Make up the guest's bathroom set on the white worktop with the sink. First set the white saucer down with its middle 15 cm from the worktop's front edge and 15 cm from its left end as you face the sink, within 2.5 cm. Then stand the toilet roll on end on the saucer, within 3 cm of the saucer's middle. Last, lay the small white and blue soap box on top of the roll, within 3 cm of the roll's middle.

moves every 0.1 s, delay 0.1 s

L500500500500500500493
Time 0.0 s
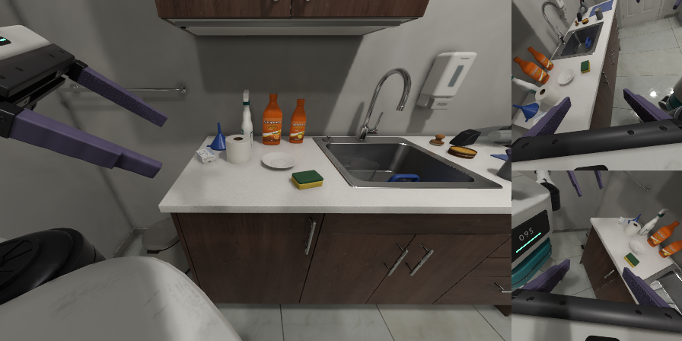C531 R557525274444565551551479583128e613537193 L461526314566566536529522407128e375540269

L503504506502501501500
L508510515505503503482
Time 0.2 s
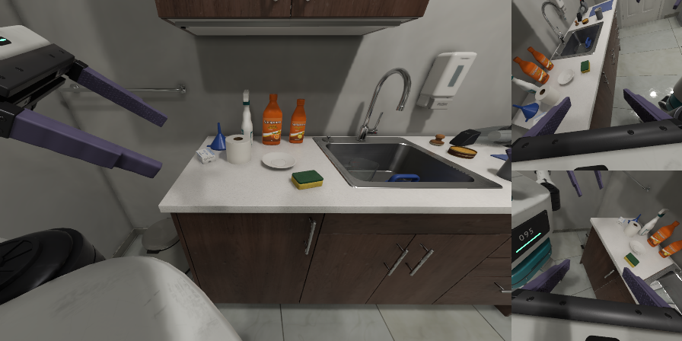C531 R557525274444565551551479583128e613537193 L461526315566566537529523407128e375541269

L514517526508505505500
L519522535510506506488
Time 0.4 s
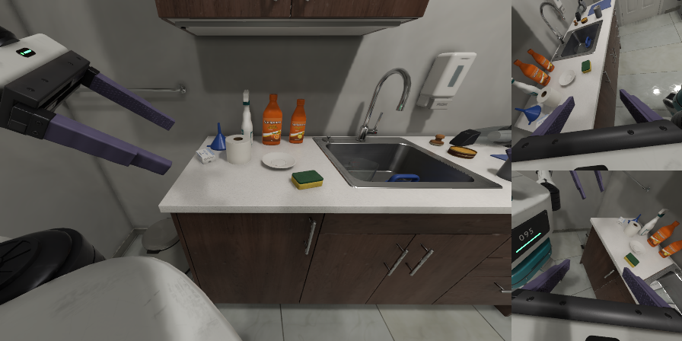C531 R557525274444565551551479583128e613537193 L463529319565566538526528407110e375541271

L522525539512507507500
L523527542513508507487
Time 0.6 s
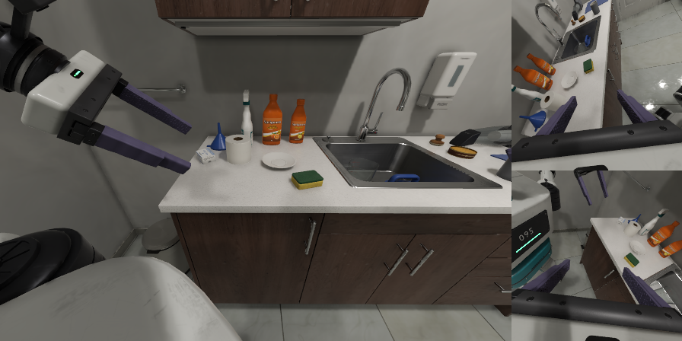C531 R557525274444565551551479583128e613537193 L468534327564566540519536409098e375541276

L523528543513508507500
L523528543513508508488
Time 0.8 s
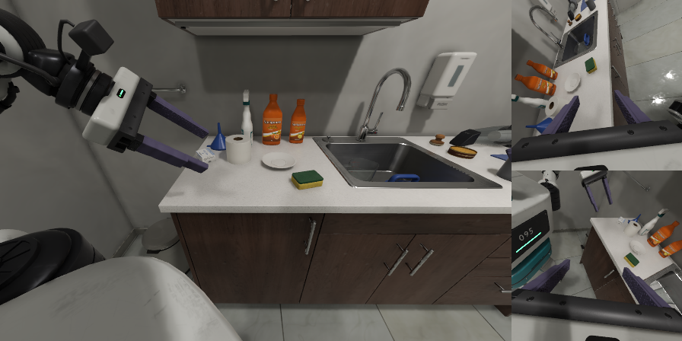C531 R557525274444565551551479583128e613537193 L473540336563566542511545412085e376541281

L523527543514508508500
L523527543514507507487
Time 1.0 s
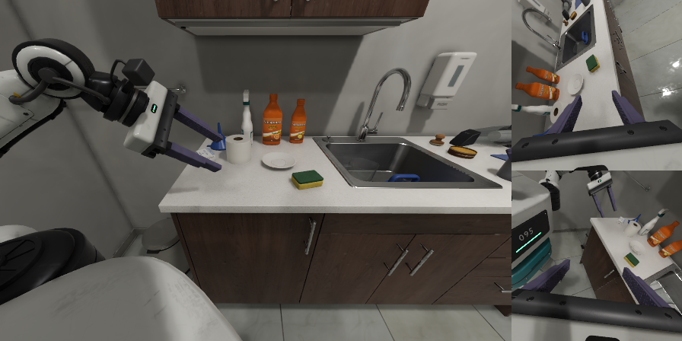C531 R557525274444565551551479583128e613537193 L478546345562565544502554416073e378540286

L523527543514507507500
L523527544514508508488
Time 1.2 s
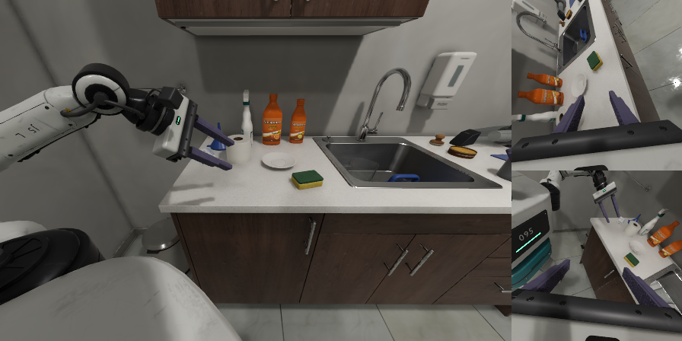C531 R557525274444565551551479583128e613537193 L483552355561564547495562422060e379538292

L523528544514508508500
L523528544514507507487
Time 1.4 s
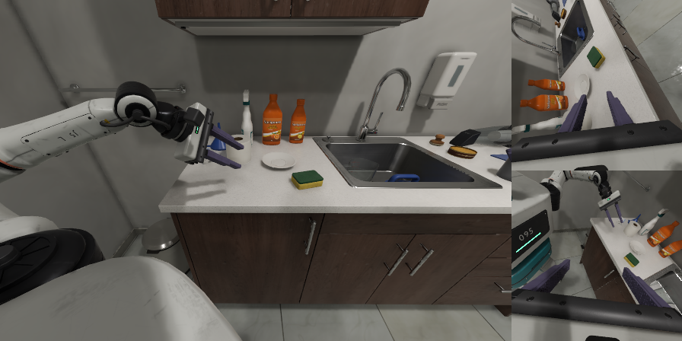C531 R557525274444565551551479583128e613537193 L489558364560563549485569429048e382537298

L523527543514507507500
L523527543513508508490
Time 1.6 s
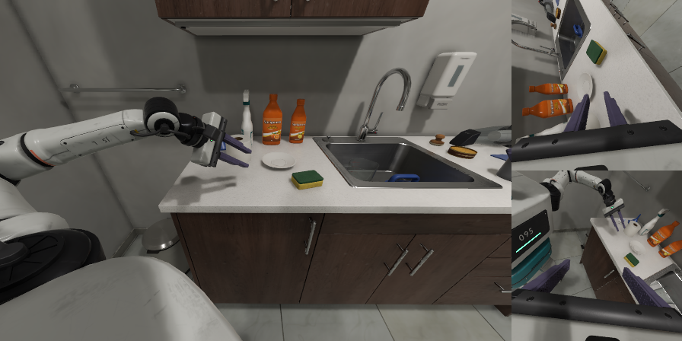C531 R557525274444565551551479583128e613537193 L494564373560561552478575438035e386536305

L522526542513508508500
L521525540513507507495
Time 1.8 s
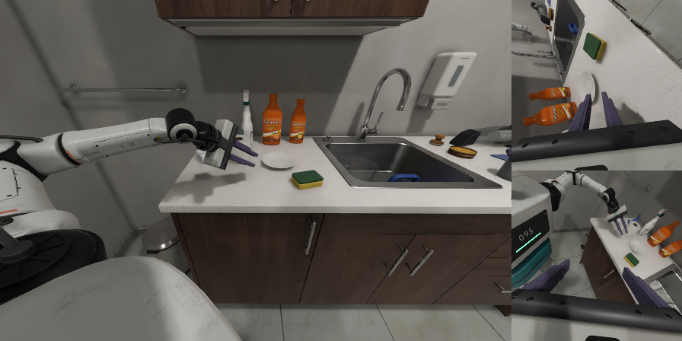C531 R557525274444565551551479583128e613537193 L499570383560560554469579447025e390537312

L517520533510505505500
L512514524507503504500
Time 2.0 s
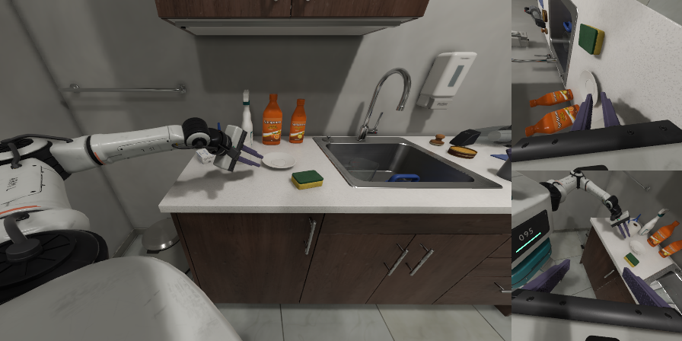C531 R557525274444565551551479583128e613537193 L504575391560558556463582456020e395539318

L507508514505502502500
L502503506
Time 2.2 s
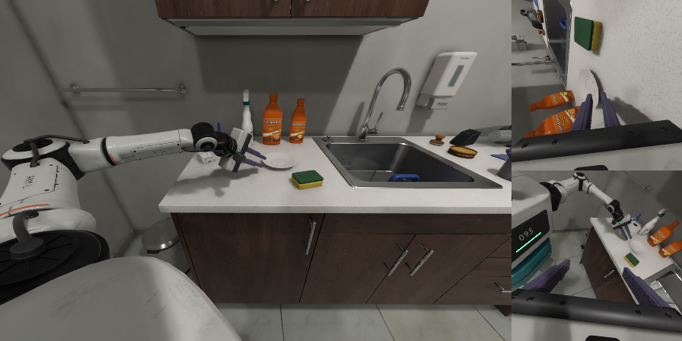C531 R557525274444565551551479583128e613537193 L506578395560557557460582460020e398540322

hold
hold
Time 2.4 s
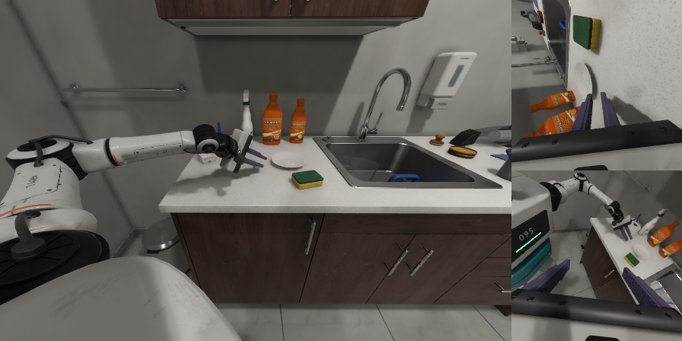C531 R557525274444565551551479583128e613537193 L506578396560556557460583461020e399541322

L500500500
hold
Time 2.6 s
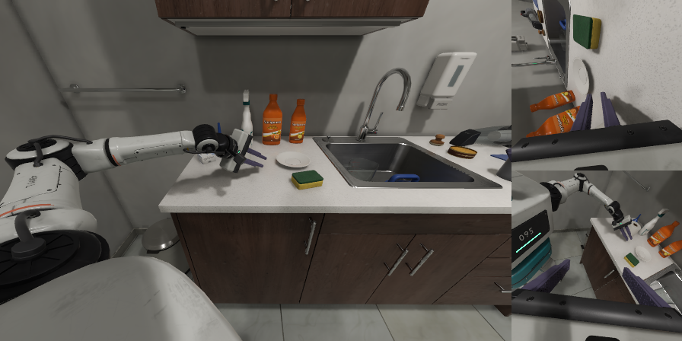C531 R557525274444565551551479583128e613537193 L506578396560556557460583461020e399541322

L506500501
L515501503
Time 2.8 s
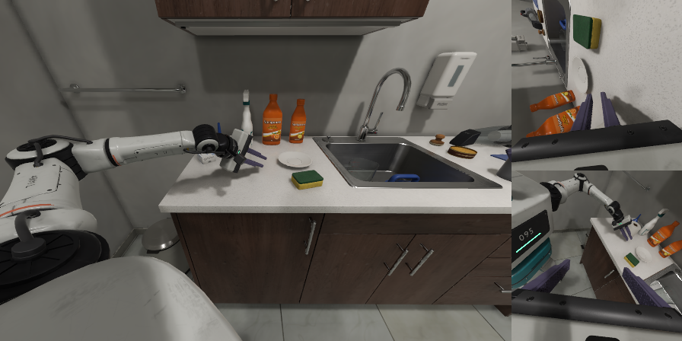C531 R557525274444565551551479583128e613537193 L506578396560556558460583461020e399541322

L525503506
L533504508
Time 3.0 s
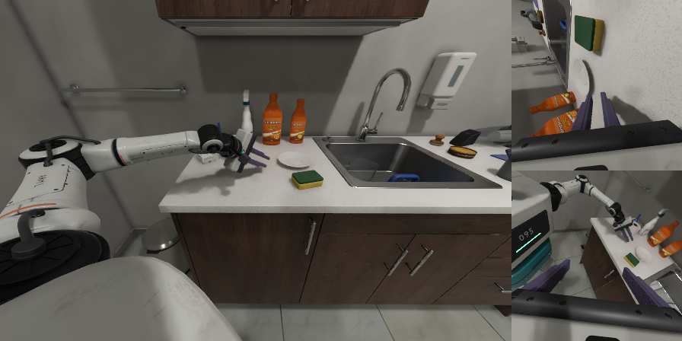C531 R557525274444565551551479583128e613537193 L511579397560556557460583461020e401542324

L534507509
L529510511
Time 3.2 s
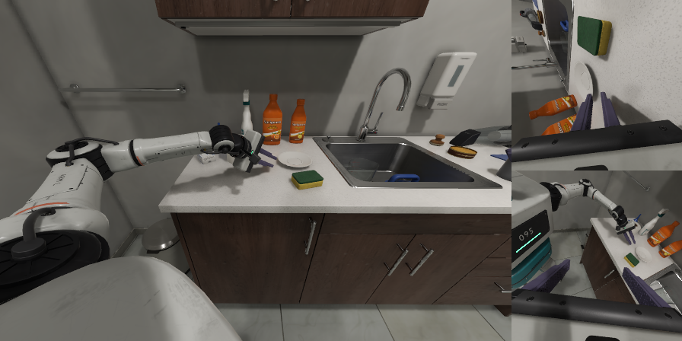C531 R557525274444565551551479583128e613537193 L518580398560556557460583461020e407544329

L520512511e520505512
L514511510
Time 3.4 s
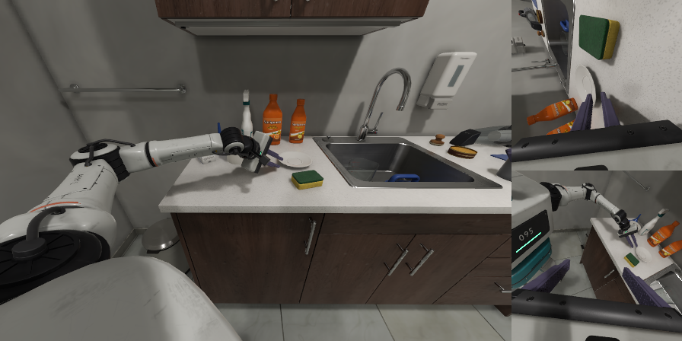C531 R557525274444565551551479583128e613537193 L524583401560556557460583461020e413547333

L510506510
L508504508
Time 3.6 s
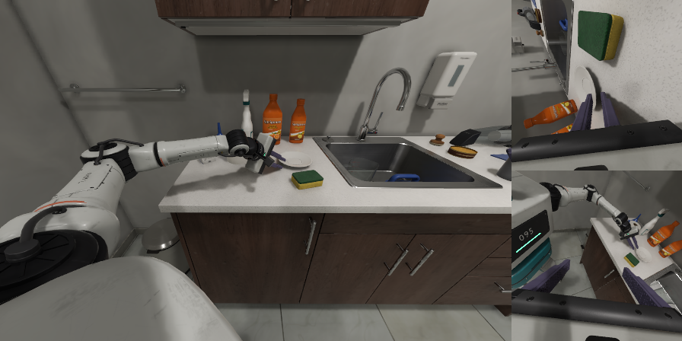C531 R557525274444565551551479583128e613537193 L527584403560556557460583461020e417547335

L506501505
hold
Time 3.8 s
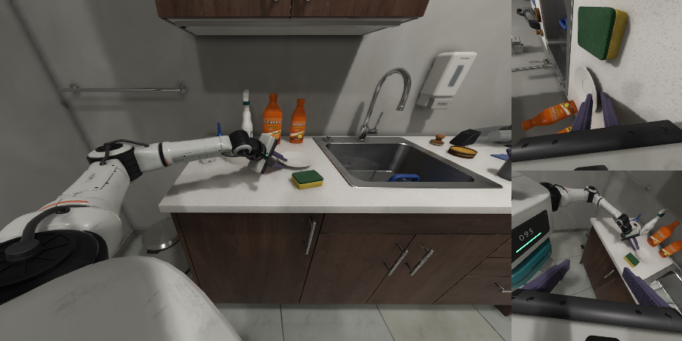C531 R557525274444565551551479583128e613537193 L528585405560556557460583461020e419548336

hold
hold
L501500501
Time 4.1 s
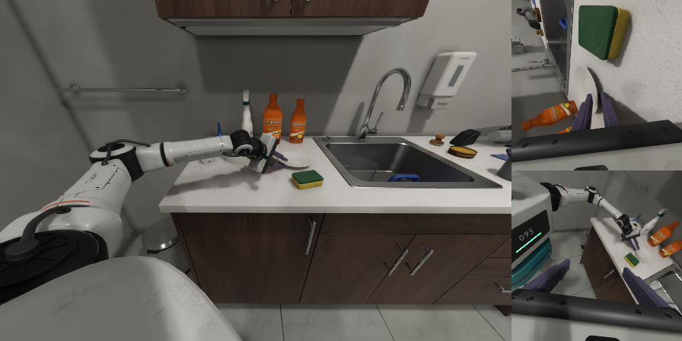C531 R557525274444565551551479583128e613537193 L529585405560556557460583461020e420548336

L506500501
L510500501
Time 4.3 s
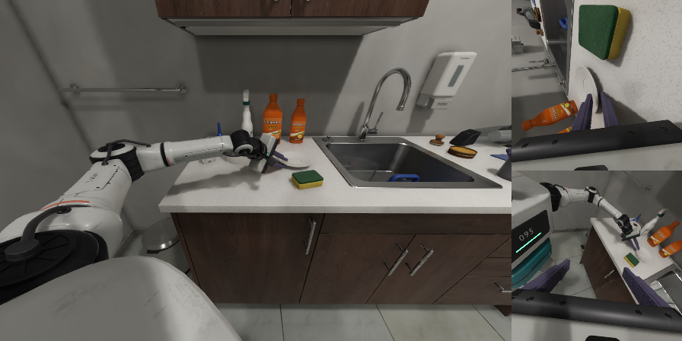C531 R557525274444565551551479583128e613537193 L529585405560556557460583461020e420548336

L507500501
L503500500
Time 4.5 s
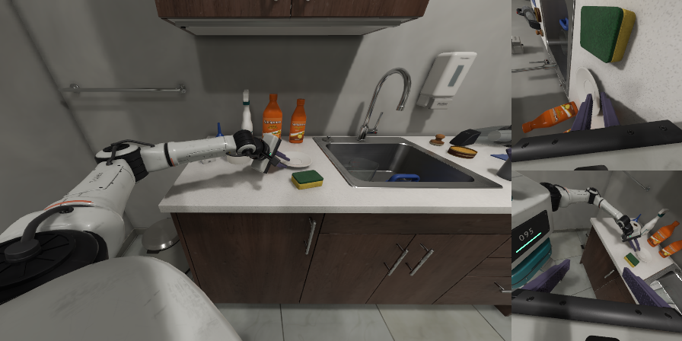C531 R557525274444565551551479583128e613537193 L531585405560556557460583461020e422549337

hold
hold
L500500500500500500480
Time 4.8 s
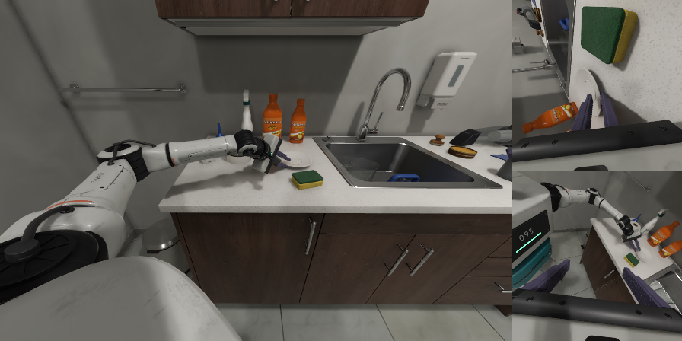C531 R557525274444565551551479583128e613537193 L532585405560556558460583461020e422549337

hold
hold
hold
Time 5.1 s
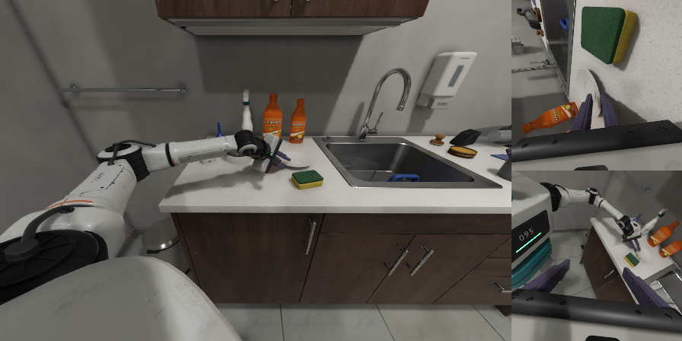C531 R557525274444565551551479583128e613537193 L532585405560556558460583461018e422549337

hold
hold
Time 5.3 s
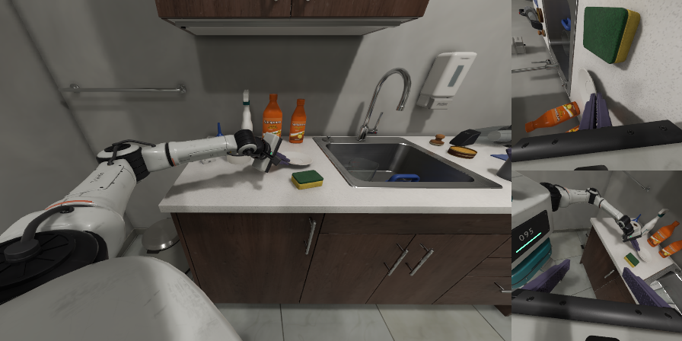C531 R557525274444565551551479583128e613537193 L532584406560554558461584462002e422549337

L499505499
L498497499
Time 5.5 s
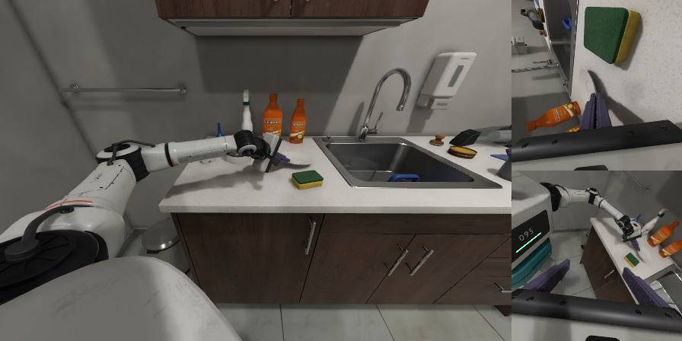C531 R557525274444565551551479583128e613537193 L532584406561554558461584463002e422549337

L496488498
L492478497
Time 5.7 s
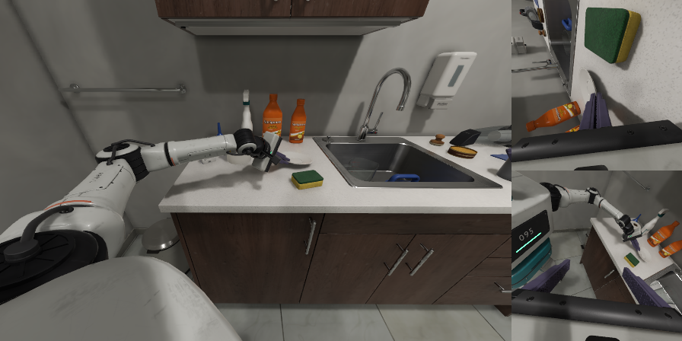C531 R557525274444565551551479583128e613537193 L532583405560556558460583461002e422549337

L490472496
L490475496
